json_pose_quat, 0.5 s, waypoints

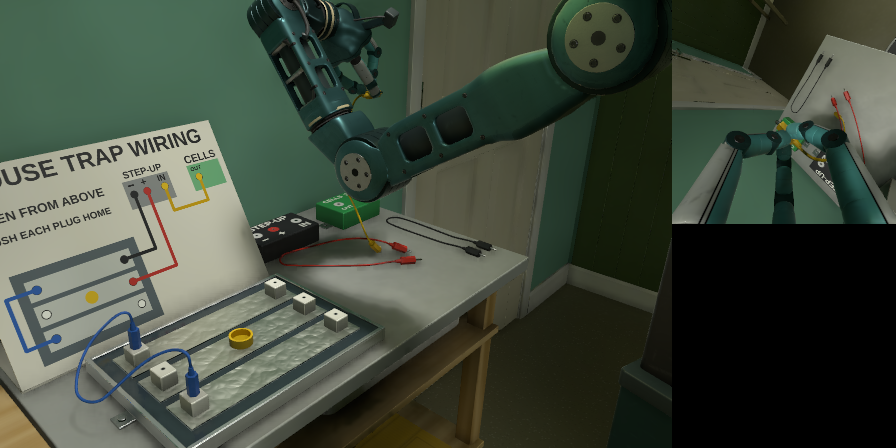R 566 -34 320, 15 -63 -76, -17 74 -64, 0, tips 0 0 145, 10 6 151, -10 6 151. Camera -305 535 510, 80 -46 -40, -50 -87 0
{"arm": {"position": [0.566, -0.034, 0.320], "rotation": [0.042, -0.109, 0.933, -0.341], "gripper": 0.000, "thumb": [0.000, 0.000, 0.145], "index": [0.010, 0.006, 0.151], "middle": [-0.010, 0.006, 0.151]}}

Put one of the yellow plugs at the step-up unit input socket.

{"arm": {"position": [0.557, -0.031, 0.409], "rotation": [0.040, -0.108, 0.933, -0.342], "gripper": 0.016, "thumb": [0.000, 0.010, 0.139], "index": [-0.018, -0.010, 0.129], "middle": [0.017, -0.010, 0.129]}}
